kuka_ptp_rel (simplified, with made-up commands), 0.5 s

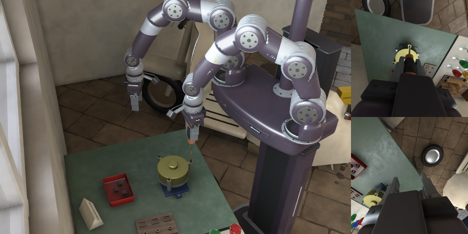R joints 41 15 54 81 0 30 0, 340 -430 201, 0 0 -100, -66 -76 0, 60. L joints -51 21 31 97 1 30 -144, 294 -102 243, 0 0 -100, 24 97 0, 30. Torso joints 841. Base. Camera 979 790 1246, -44 -64 -63, -83 56 0

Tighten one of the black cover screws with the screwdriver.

L: PTP_REL {A1 0.07, A2 -0.14, A3 0.15, A4 0.03, A5 0.11, A6 -0.17, A7 -19.89}
L: GRIP(20.4)
